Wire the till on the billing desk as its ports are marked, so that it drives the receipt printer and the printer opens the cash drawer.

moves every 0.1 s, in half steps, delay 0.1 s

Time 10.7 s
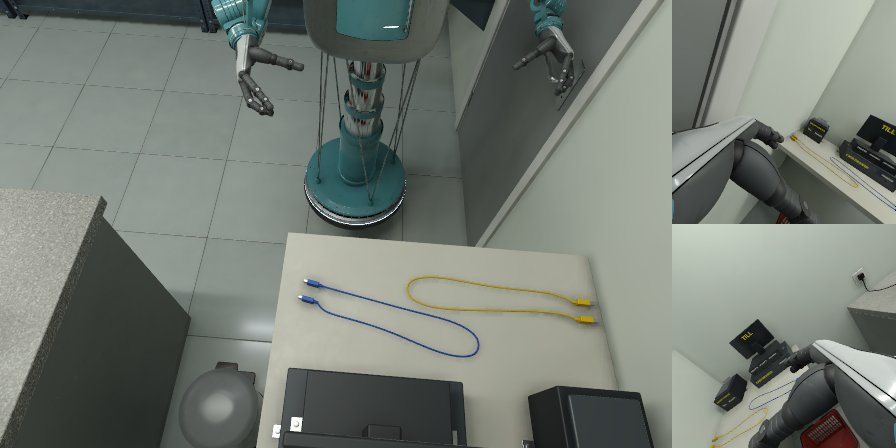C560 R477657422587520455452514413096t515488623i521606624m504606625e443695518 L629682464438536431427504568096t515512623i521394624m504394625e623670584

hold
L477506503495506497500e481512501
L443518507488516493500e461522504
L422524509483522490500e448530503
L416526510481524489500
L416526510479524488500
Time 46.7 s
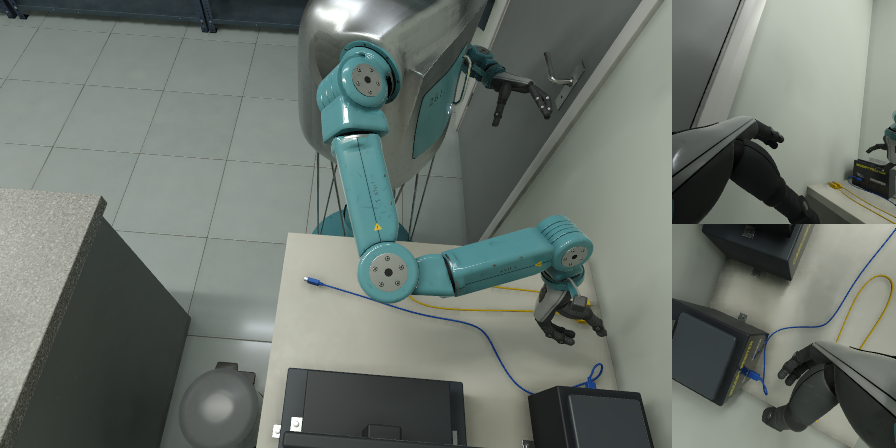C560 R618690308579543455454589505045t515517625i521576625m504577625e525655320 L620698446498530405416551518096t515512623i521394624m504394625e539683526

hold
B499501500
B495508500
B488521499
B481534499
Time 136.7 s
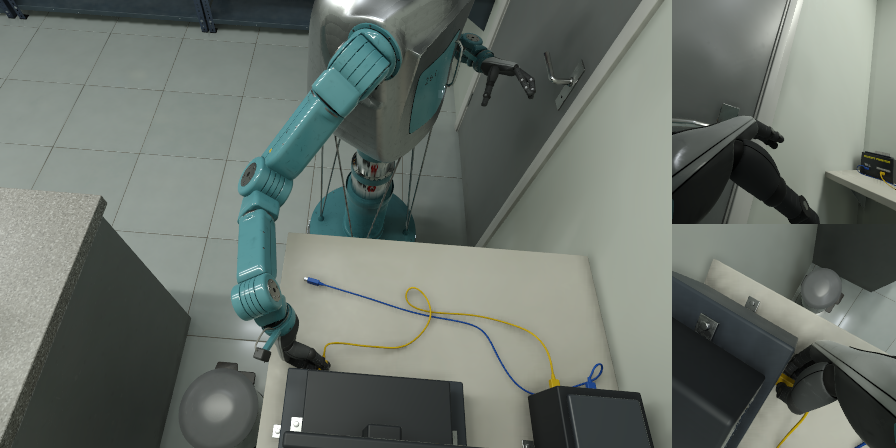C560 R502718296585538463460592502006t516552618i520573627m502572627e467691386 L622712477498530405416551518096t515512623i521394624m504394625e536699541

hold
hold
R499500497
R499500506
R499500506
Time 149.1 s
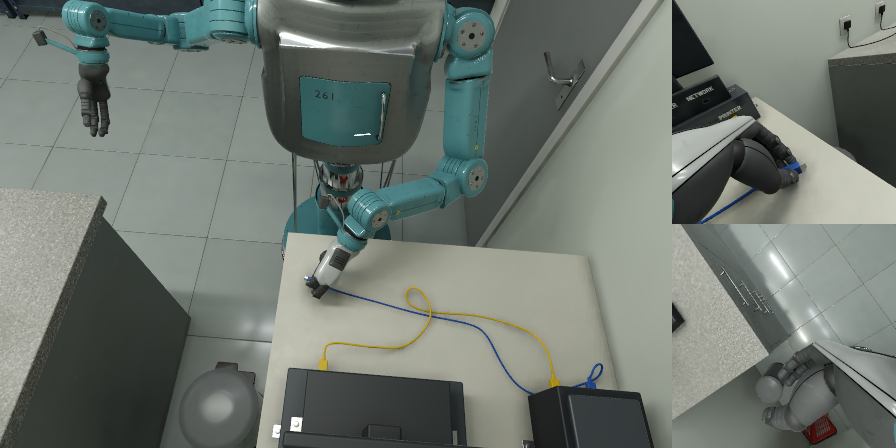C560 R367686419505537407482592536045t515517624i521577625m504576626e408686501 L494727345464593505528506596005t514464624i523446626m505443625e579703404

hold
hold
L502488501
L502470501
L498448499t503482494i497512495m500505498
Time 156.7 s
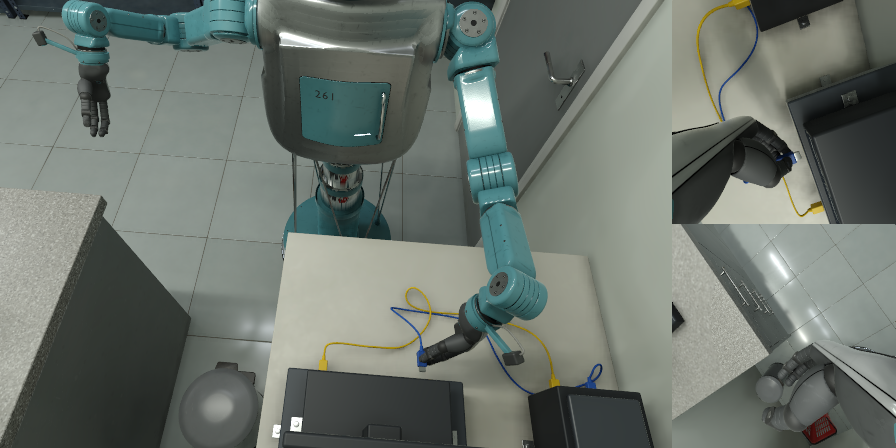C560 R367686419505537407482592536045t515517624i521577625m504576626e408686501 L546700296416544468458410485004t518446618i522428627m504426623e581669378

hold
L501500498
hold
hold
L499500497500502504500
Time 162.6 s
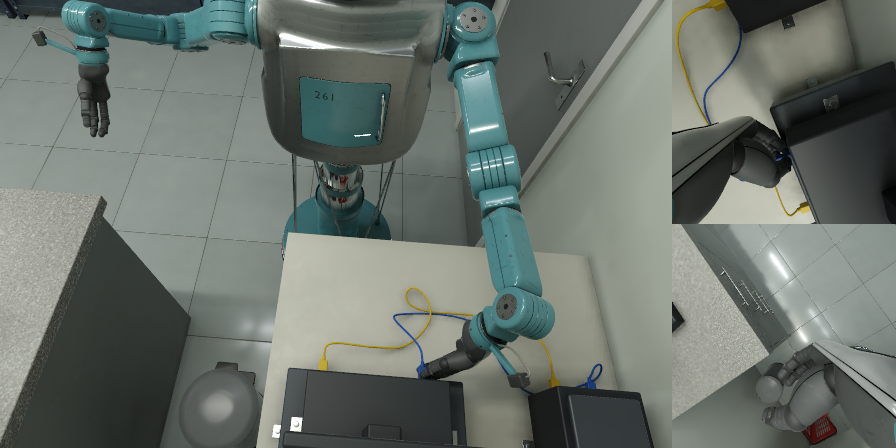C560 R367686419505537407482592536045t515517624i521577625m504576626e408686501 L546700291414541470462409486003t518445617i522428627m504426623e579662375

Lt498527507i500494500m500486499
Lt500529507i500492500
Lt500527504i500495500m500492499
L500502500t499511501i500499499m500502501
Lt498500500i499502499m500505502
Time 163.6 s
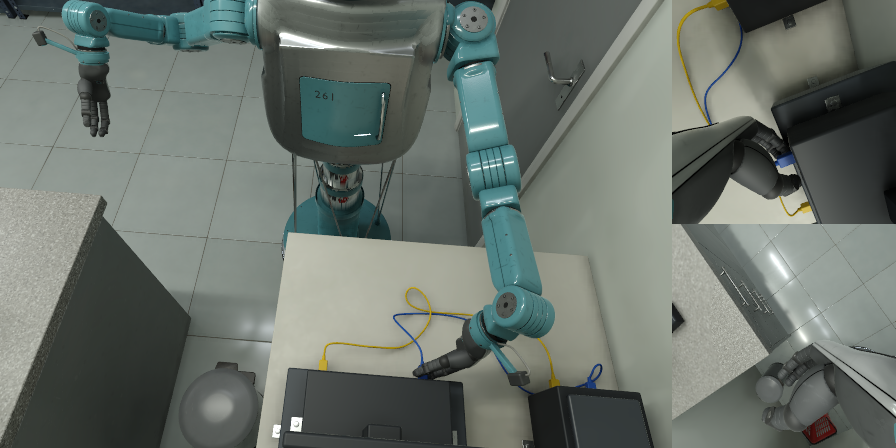C560 R367686419505537407482592536045t515517624i521577625m504576626e408686501 L546700291414541470462409486034t515470625i521424626m504419625e579662375

Li500498500
hold
L501500510i500499499
L503500520
L502502517
L501500507
hold
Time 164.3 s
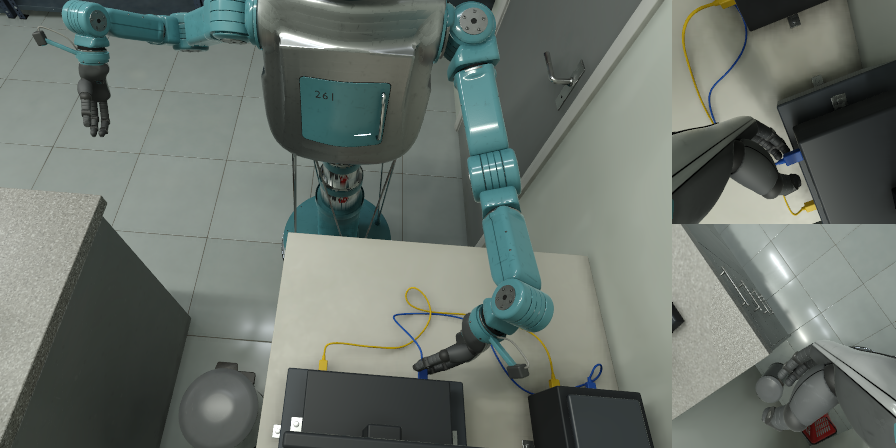C560 R367686419505537407482592535045t515517624i521577625m504576626e408686501 L546700294414541470462409486034t515470625i521423625m504420625e581668378

hold
hold
hold
L519496504t500513500m500504500
L538488510
L548470516
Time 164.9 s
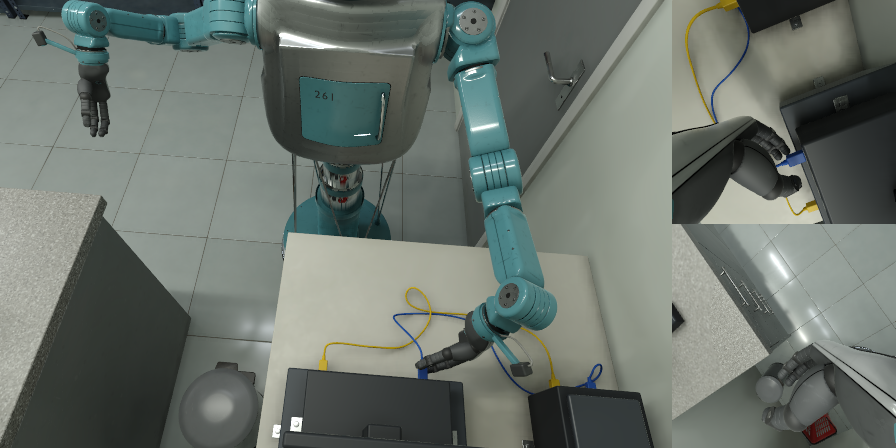C560 R367686419505537407482592536045t515517624i521577625m504576626e408686501 L550699295414541470462409486041t515479625i521423625m504422625e584668378

L544450520
L527430526
L506420533
L488420542e522496506
L475426548e530492508
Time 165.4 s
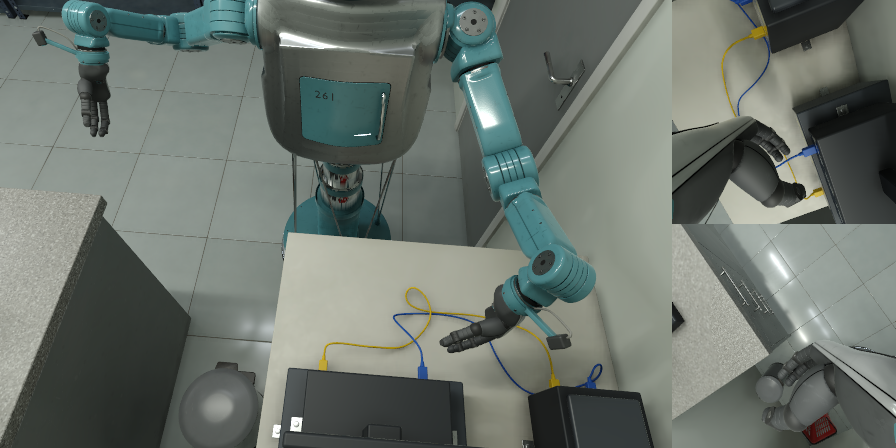C560 R367686419505537407482592536045t515517624i521577625m504576626e408686501 L555681303414541469461409486045t515483625i521423625m504423625e591668380

L465432554e537486507
L461436558e537482507
L459440557e532476504
L463444550e525472500
L476468530e514480499
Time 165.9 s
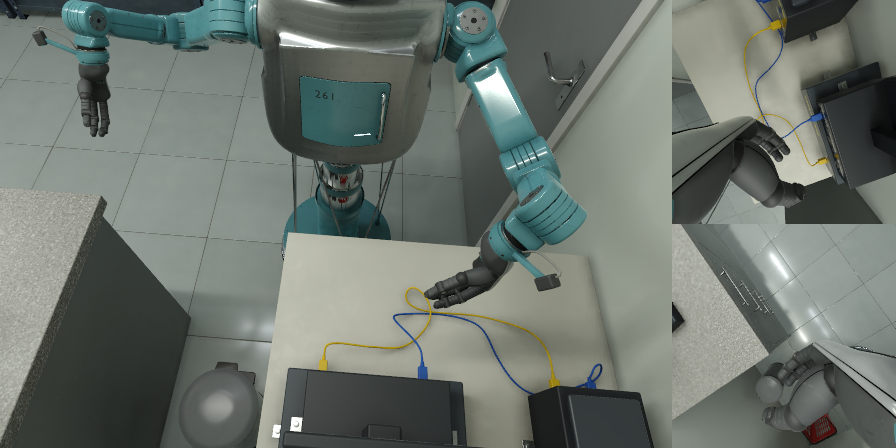C560 R367686419505537407482592535045t515517624i521577625m504576626e408686501 L545664318414541469461409486045t515483625i521423625m504423625e600663382

L491488511
hold
hold
hold
hold
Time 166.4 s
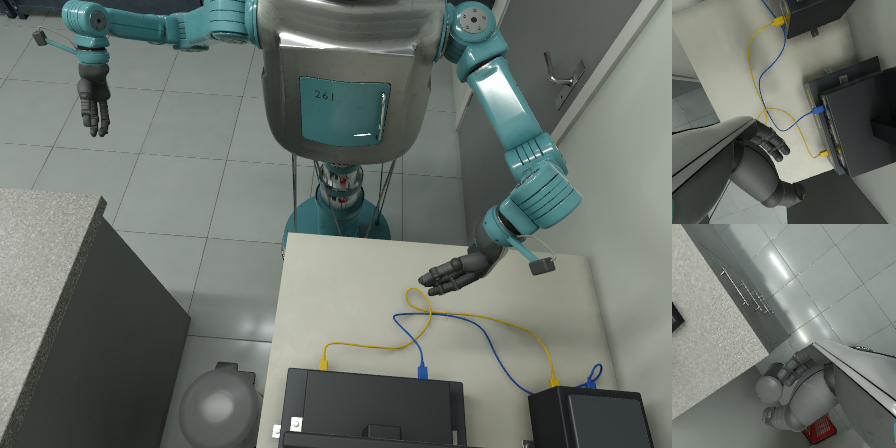C560 R367686419505537407482592536045t515517624i521577625m504576626e408686501 L544662319414541470462409486045t515483625i521423625m504423625e601662382

hold
hold
hold
hold
hold
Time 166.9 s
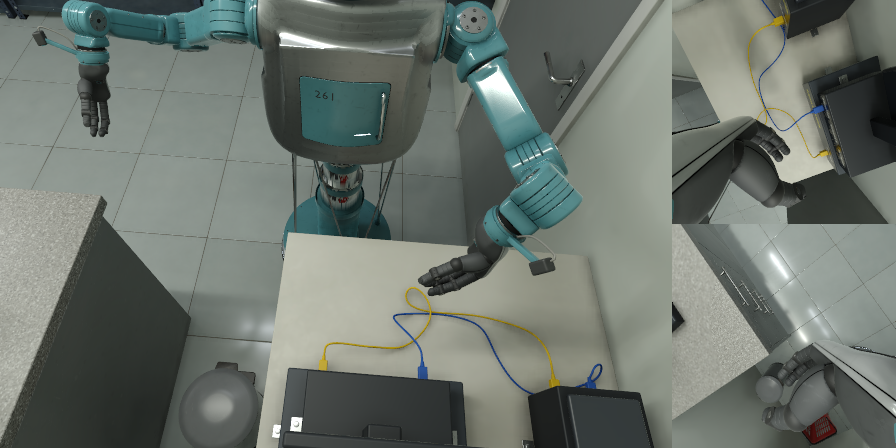C560 R367686419505537407482592536045t515517624i521577625m504576626e408686501 L544662319414541470462409486045t515483625i521423625m504423625e601662382

done
